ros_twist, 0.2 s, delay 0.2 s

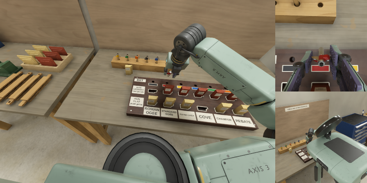R 678 -100 99, 42 0 -91, 2 -100 1, 36. Base. Head 9 52. Camera 230 11 471, 62 9 -78, 15 -99 0

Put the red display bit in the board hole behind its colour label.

twist: {linear: {x: -0.009, y: 0.003, z: -0.046}, angular: {x: -0.02, y: 0.86, z: 0.00}}
gripper: {position: 0.000}
cmd_vel: {linear: {x: 0.000, y: 0.000}, angular: {z: 0.00}}
head: {pan: 0.00, tilt: 0.00}
